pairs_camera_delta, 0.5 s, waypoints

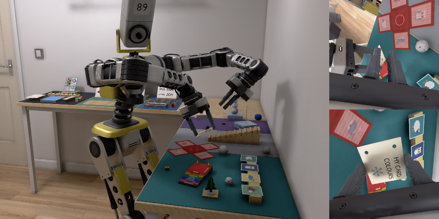R 162 81 1250, 42 91 4, 86 -39 -32, 69. L 252 -20 1315, -66 73 19, 75 64 15, 14. Base. Camera 512, 0 -97 -24

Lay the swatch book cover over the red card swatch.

R: position x=-25 y=+88 z=-86 rotation rx=-1.2 ry=+7.6 rz=+27.3 grip=-8 | L: position x=+25 y=-27 z=+116 rotation rx=+1.2 ry=-7.9 rz=-13.9 grip=+22 | base forward=+0 left=+0 turn_left=+0.0
